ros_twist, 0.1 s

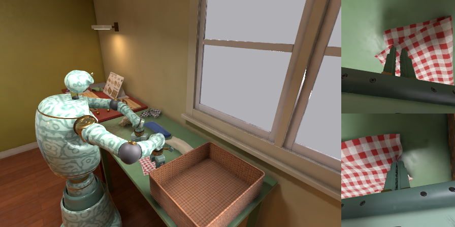R 391 -400 24, -1 0 -100, -17 -99 0, 2. L 409 -148 25, 0 1 -100, 65 -76 0, 10. Base. Camera -78 -1149 819, 55 72 -43, 80 -61 0

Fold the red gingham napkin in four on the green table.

right_twist: {linear: {x: 0.000, y: 0.000, z: 0.000}, angular: {x: 0.00, y: 0.00, z: 0.00}}
right_gripper: {position: 0.000}
left_twist: {linear: {x: -0.023, y: -0.008, z: 0.012}, angular: {x: 0.00, y: 0.00, z: -0.61}}
left_gripper: {position: 0.013}
cmd_vel: {linear: {x: 0.000, y: 0.000}, angular: {z: 0.00}}
